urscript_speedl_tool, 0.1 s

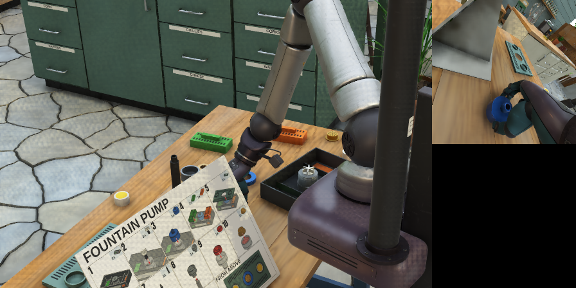R -11 983 1352, 0 100 0, -90 0 -43, 51, tips 16 13 124, 24 79 125, 6 79 125, -10 40 63, -21 40 56. Base. Camera 1017, -2 50 86, 100 4 0

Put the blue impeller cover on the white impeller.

speedl(in_tool([-0.001, 0.002, -0.094, 0.00, 0.00, 0.00]), a=5)
rq_move(158)
set_thumb([0.000, 0.000, 0.000])
set_index([0.000, 0.000, 0.000])
set_middle([0.000, 0.000, 0.000])
set_ring([0.000, 0.000, 0.000])
set_little([0.000, 0.000, 0.000])
set_base([0.000, 0.000, 0.00])
